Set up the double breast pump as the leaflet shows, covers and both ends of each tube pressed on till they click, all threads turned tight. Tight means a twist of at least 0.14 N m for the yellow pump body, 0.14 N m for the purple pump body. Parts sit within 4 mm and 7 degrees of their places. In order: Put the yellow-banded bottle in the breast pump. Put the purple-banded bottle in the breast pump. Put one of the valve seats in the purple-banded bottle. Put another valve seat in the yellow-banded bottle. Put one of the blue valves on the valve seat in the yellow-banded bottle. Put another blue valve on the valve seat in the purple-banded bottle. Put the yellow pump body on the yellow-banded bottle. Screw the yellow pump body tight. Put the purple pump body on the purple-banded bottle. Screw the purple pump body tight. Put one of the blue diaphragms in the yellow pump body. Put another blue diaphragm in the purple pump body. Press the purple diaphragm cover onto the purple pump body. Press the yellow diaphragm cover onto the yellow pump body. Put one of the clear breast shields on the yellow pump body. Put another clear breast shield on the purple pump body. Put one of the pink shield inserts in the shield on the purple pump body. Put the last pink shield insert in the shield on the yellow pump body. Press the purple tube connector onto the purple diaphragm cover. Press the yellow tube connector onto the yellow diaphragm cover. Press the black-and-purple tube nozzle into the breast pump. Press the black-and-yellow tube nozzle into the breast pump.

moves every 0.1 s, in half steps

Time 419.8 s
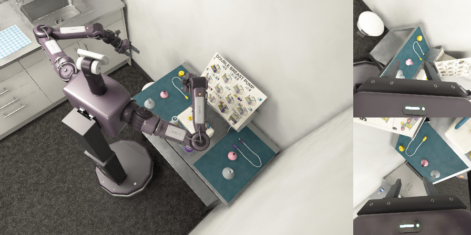C564 R528805459477579557487556418059e543772348 L449821521569572504572432491065e332757490

R479492583520500507500 L499498498
R484496564515500505500
R492498533510502503500
hold
hold
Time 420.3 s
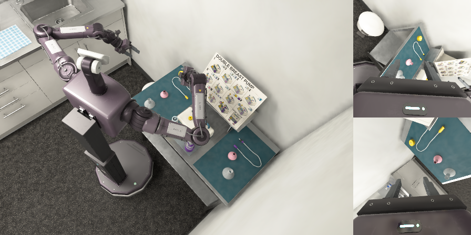C564 R525805471475572564484562424059e544778356 L449822521569573504573432492065e332756490

hold
R499498498
hold
L502500499
hold
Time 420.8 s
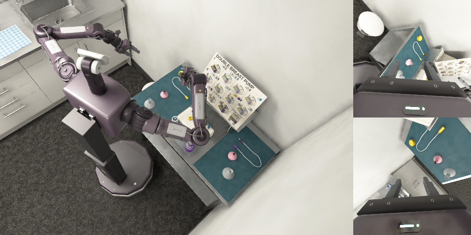C564 R525805471475572564484563424059e544778356 L449822521569573504573432491065e332756490

hold
L499498496
hold
L499500498
B500500498
B500500493
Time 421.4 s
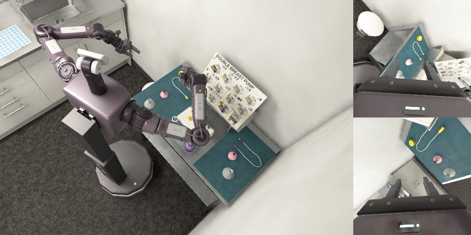C564 R525805471475572565484563424059e544778356 L449822521569572504572432491065e332756491

B500500485
B500500477
B500500470
B500500462
B500500455
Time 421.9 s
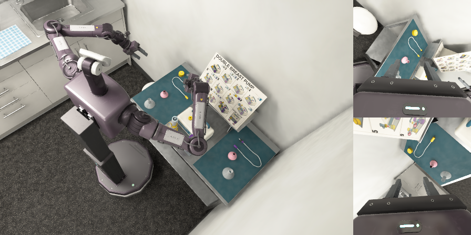C564 R533805460482572567476563426059e541778344 L462822517569572497571432484065e343756498

B500500449
B500500444
B500500438
B500500433
B500500429
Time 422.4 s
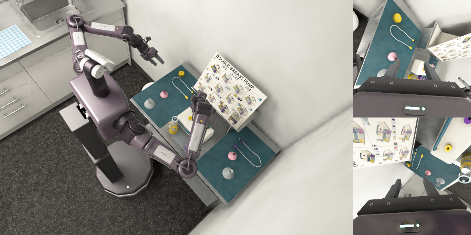C564 R548805428499572569458563434059e528778316 L494822501566572480565432467065e370756512

B500500425
B500500423
B500500421
B500500420
B500500419
